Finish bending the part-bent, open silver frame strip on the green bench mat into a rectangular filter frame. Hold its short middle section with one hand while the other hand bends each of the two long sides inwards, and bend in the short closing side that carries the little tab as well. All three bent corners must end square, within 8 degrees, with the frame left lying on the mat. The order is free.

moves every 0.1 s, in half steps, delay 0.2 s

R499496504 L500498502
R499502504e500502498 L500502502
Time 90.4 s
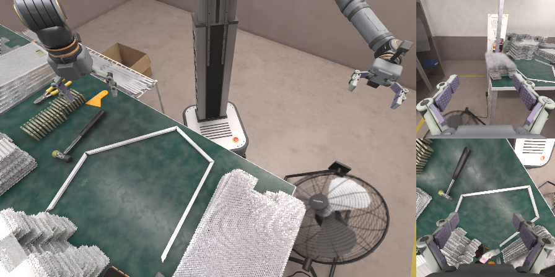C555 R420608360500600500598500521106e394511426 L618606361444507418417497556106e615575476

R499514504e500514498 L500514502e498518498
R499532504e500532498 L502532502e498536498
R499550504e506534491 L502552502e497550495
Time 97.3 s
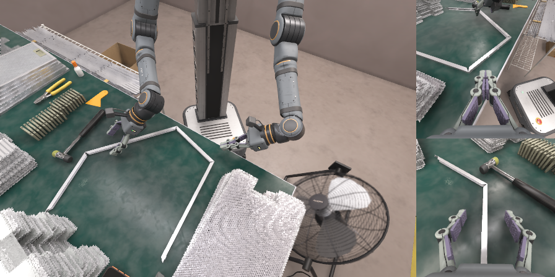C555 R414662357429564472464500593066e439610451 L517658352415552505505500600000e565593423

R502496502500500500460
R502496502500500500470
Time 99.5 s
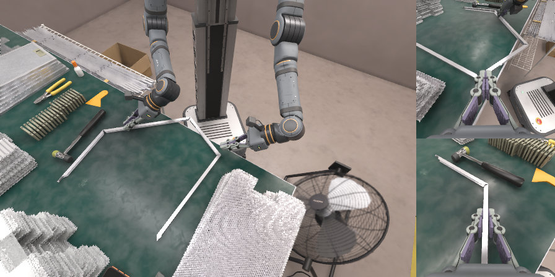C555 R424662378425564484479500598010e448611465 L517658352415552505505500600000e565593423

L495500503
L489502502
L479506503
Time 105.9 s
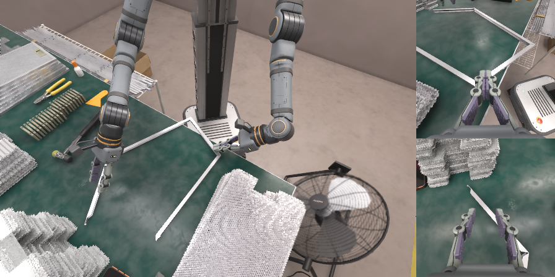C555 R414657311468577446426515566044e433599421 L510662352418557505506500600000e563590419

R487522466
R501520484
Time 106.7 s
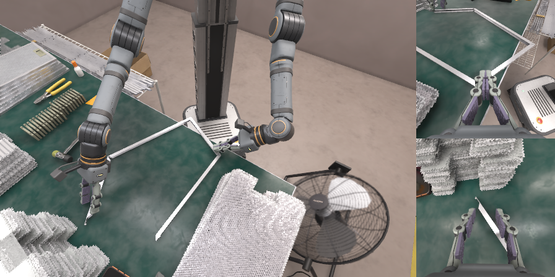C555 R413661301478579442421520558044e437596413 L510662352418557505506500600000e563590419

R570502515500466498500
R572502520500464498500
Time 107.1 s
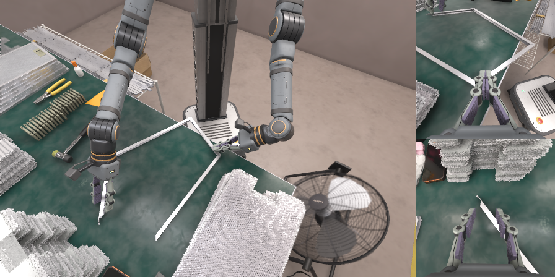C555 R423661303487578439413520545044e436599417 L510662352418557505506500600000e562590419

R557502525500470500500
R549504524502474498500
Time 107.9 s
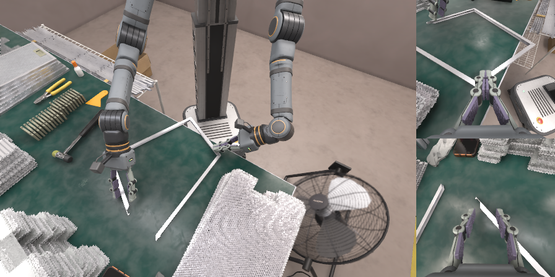C555 R436661308501578438404519522045e435602424 L510662352418557505506500600000e562590419

hold
hold
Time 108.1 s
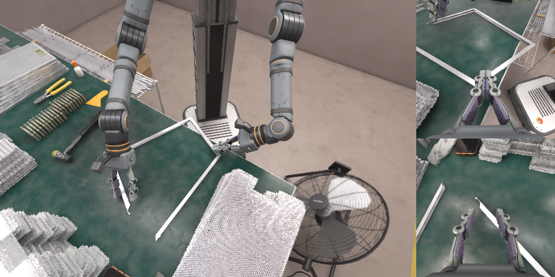C555 R436661309502578438404519521045e435602424 L510662352418557505506500600000e562590419

R502500500
R500496498
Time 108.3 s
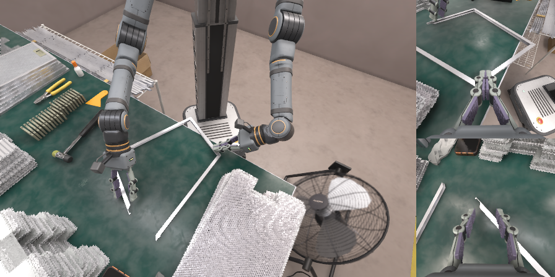C555 R437661309502578438404519521045e435602424 L510662352418557505506500600000e562590419

R507488493500502500500
R516478486497504504500
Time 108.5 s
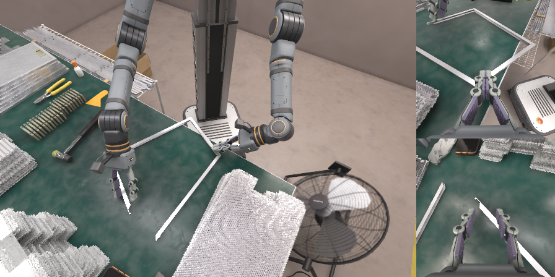C555 R437661309502579438404520521044e435602424 L510662352418557505506500600000e563590419

R540472478494508509500
R566472470492512515500
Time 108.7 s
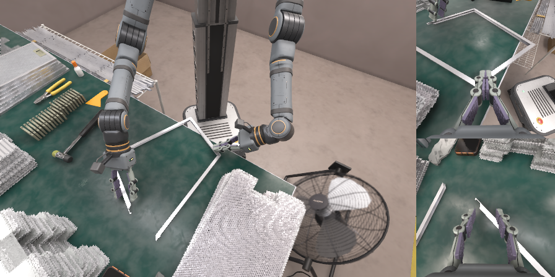C555 R437660308502579438404519522044e435602423 L510662352418557505506500600000e563590419

R595480461489516520500
R615486452484518524500
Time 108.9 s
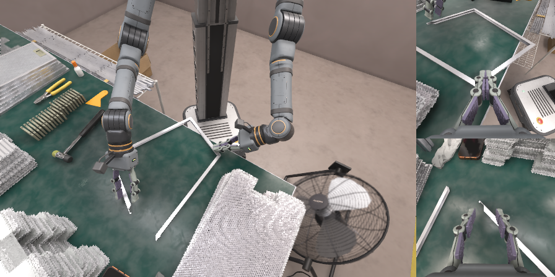C555 R441658306498577437404517524044e439603422 L510662352418557505506500600000e563589419

R628498448484520526500
R630508448484518526500
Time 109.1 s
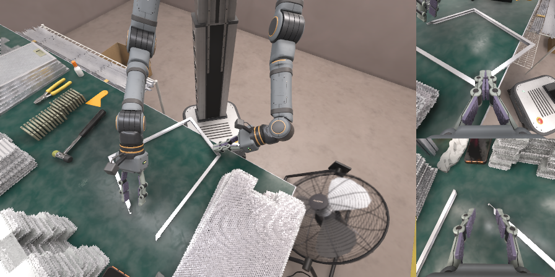C555 R449657302490575434405512528044e448605420 L510662352418557505506500600000e563589419

R619518454486516524500
R601524462487512520500
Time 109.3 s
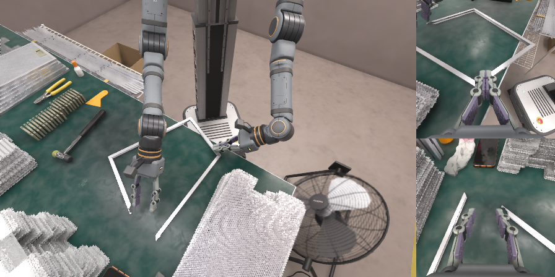C555 R457657299483572432406508532044e454605419 L510662352418557505506500600000e562589419

R573528473490508513500
R547528485495504507500
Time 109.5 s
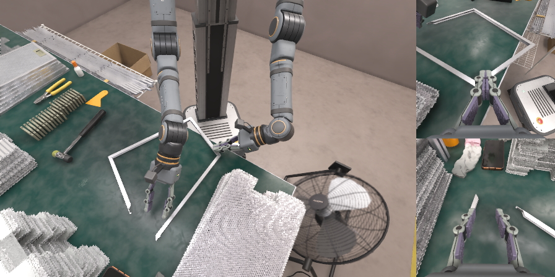C555 R468659295474567431407502537044e469603413 L510662352418556505506500600000e562590419

R519522497497502504500
R497514508500502502500
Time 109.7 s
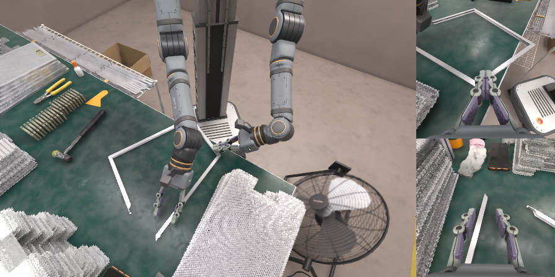C555 R472661293471565429408500539044e473600410 L510662352418556505506500600000e562590420

R479508519500508500500
R465504531500516500500
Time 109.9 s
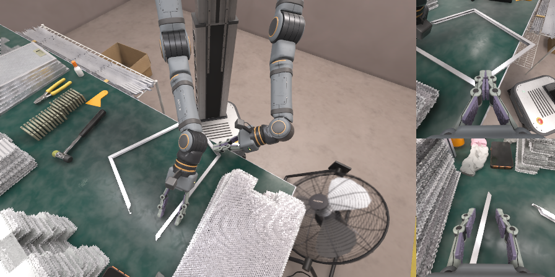C555 R473662293470564429408500539044e474600409 L510662352418556505506500600000e562590420

R455502541500526500500
R449500551500536500500
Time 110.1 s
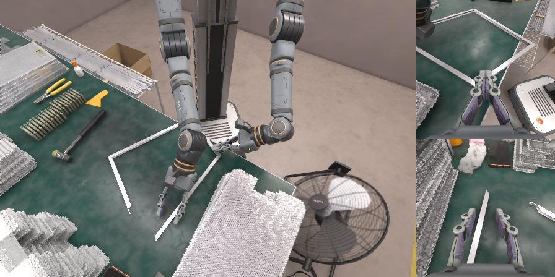C555 R471663295468564430409500542044e473601411 L510662352418556505506500600000e562590420

R448502559500544500500
R448500560500548500500
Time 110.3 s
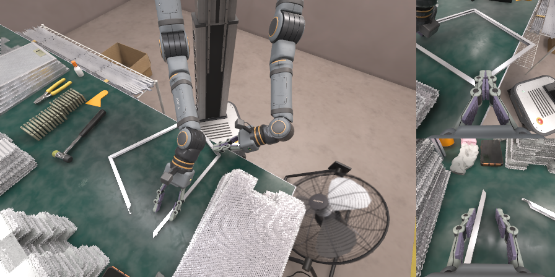C555 R467663299462564433413500549044e472603413 L510662352418556505506500600000e562590420

R451502563500550500500
R455500564500548500500
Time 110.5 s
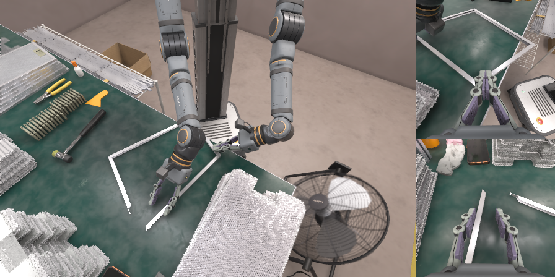C555 R463663304455564438420501560044e473604415 L510662352418556505506500600000e562590419

R462500561502546502500
R467500553502540502500
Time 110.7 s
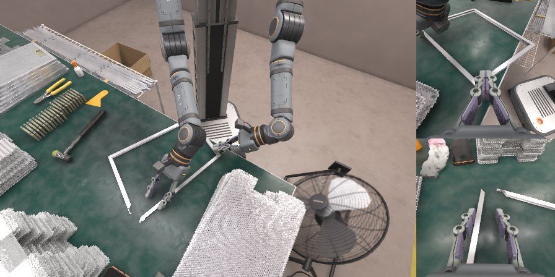C555 R459663308447564445428501570044e473605416 L510662352418556505506500600000e562590419

R480498535502530502500
R491498519500522500500
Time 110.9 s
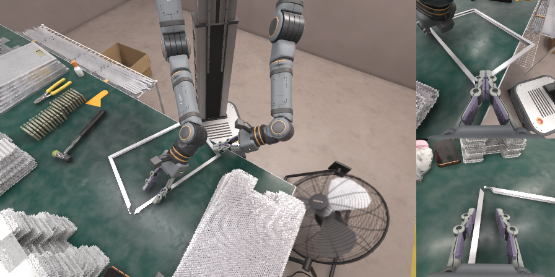C555 R457663313441564451437501578044e473605417 L510662352418556505506500600000e562590419

R502496498
R508496487
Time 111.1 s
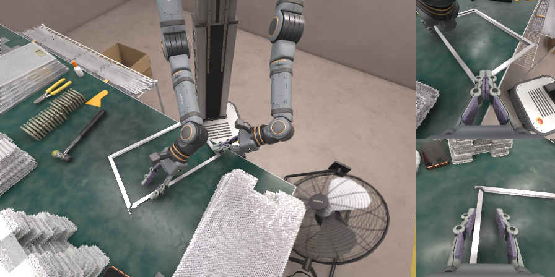C555 R455663315437564456442500582044e474605417 L510662352418556505506500600000e562590419

R511496482
R511496483
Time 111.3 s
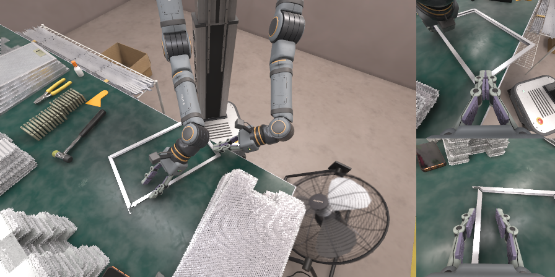C555 R456663314436564457445501583044e474604415 L510662352418556505506500600000e562590420

R508498489
R505498493500500500500
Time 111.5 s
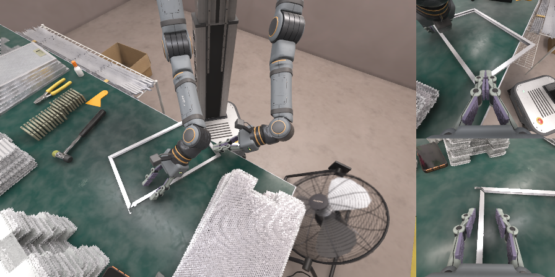C555 R457662313436564457445500583044e475602413 L510662352418556505506500600000e562590420

hold
hold
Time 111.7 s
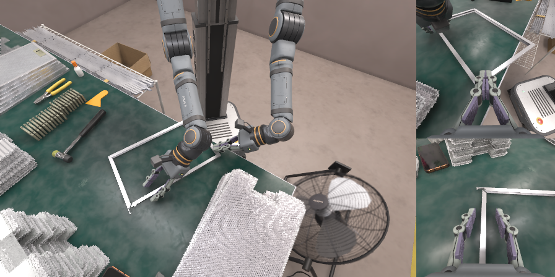C555 R457662312436564457445500583044e475602412 L510662352418556505506500600000e562590420

hold
hold
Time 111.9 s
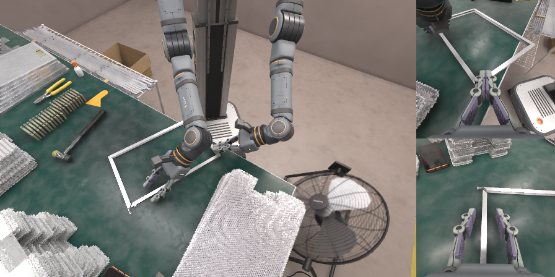C555 R457662312436564457445500583044e476601412 L510662352418556505506500600000e562590420

R500500500500500500460 L501508504
R500500500500500500460 L503504505500498498500
R500500500500500500460 L507498505500498500500
R500498502500500500463 L514490504500498502500
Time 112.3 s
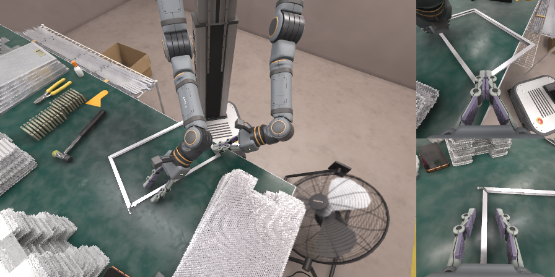C555 R457662312436564457445500583041e476601412 L510662352418557505506500600000e562590420

L527482506499500504500
R500496502 L541474507499500504500
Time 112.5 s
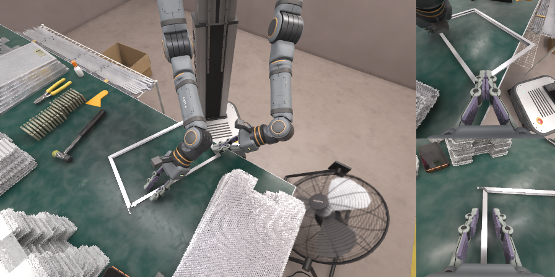C555 R457663312436564458445500583019e476602412 L510662352417556504505500600000e562592422

R496496497 L557468511499498504500
R491496491 L568468515499496504500
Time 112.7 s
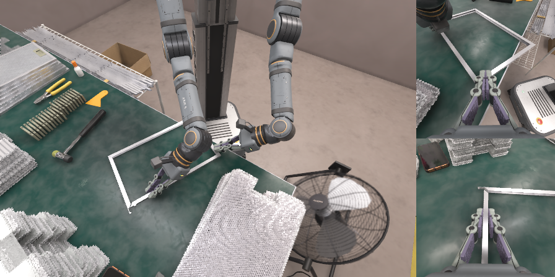C555 R457663312436564458445500583010e476602412 L512661352417556504505500600000e563594424

R483496477 L581470523502492502500
R475498464 L587470528502492502500
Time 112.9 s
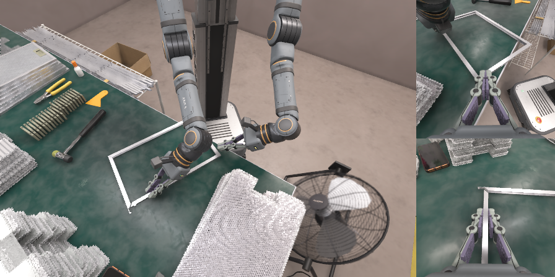C555 R457662311436564457445500583010e475601411 L517658352416555504504500600000e564597427

R471498455 L584470530502490502500
R469496453 L576472528499492504500
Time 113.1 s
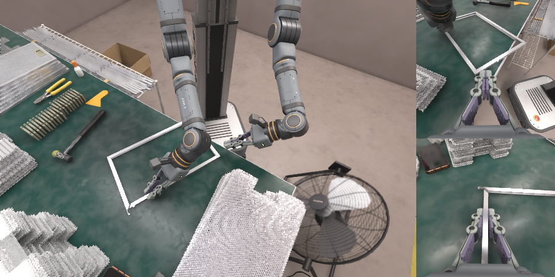C555 R456662309436564457445500583010e475599408 L523656354416555502502500600000e566600431

R474496459 L559478524499492504500
R480496471 L544484519
